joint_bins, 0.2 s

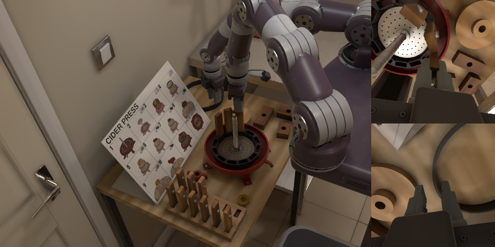R joints 1 92 -1 53 1 36 -67, 569 -198 58, 0 1 -100, 91 -42 0, 25. L joints -38 56 7 95 0 22 53, 398 -72 190, 0 0 -100, 25 -97 0, 11. Torso joints 918. Base. Camera -87 859 1219, 43 -55 -72, -85 -51 -12

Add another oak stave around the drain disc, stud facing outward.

128 128 128 128 128 128 128 69 128 130 128 126 128 127 128 0 128 128 128 128
